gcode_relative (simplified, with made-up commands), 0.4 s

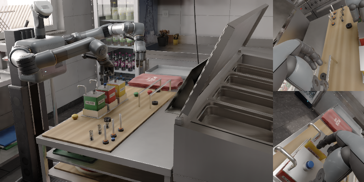R 515 -25 181, 2 -1 -100, -15 99 -1, 60, tips 16 -5 123, 28 98 125, 6 44 75, -13 40 66. L 624 175 239, -1 0 -100, -57 82 1, 36, tips 17 -21 124, 26 -73 124, 6 -73 124, -13 -40 67. Base. Camera 1389 -1451 649, -41 86 -31, 90 43 -2

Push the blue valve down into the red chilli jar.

T1 G91 G1 X6.5 Y-27.8 Z3.9 A-3.3 B-0.3 C0.1 S59.6
T2 G91 G1 X0.0 Y0.0 Z0.0 A0.0 B0.0 C0.0 S35.9
